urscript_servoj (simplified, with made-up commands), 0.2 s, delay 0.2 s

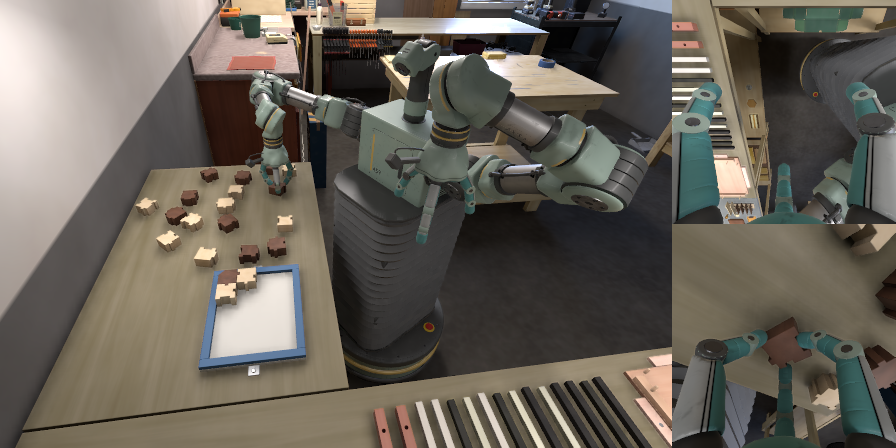R joints 111 66 -102 138 -113 108 -26, 327 -288 33, -1 0 -100, -48 -88 0, 43, tips 0 -30 147, 22 12 146, -27 18 147. L joints 152 57 -108 109 -104 145 -92, 318 310 291, 0 0 -100, 0 -100 0, 142, tips 0 82 147, 71 -41 147, -71 -41 147. Torso joints 250. Base. Camera 800 612 703, -48 -59 -64, -79 62 3
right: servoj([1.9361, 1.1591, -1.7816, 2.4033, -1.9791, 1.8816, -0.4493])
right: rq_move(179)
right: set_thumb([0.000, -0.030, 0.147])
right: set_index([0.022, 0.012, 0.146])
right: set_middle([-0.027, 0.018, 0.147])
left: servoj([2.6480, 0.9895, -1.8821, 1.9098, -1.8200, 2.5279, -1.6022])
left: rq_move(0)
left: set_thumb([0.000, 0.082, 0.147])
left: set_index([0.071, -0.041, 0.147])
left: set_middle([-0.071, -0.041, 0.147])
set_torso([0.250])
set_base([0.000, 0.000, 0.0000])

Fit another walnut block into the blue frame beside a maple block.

right: servoj([1.9972, 1.1503, -1.7508, 2.3824, -1.9285, 1.9423, -0.4869])
right: rq_move(205)
right: set_thumb([0.000, -0.017, 0.142])
right: set_index([0.009, 0.006, 0.140])
right: set_middle([-0.011, 0.004, 0.140])
set_base([0.000, 0.000, -0.0001])
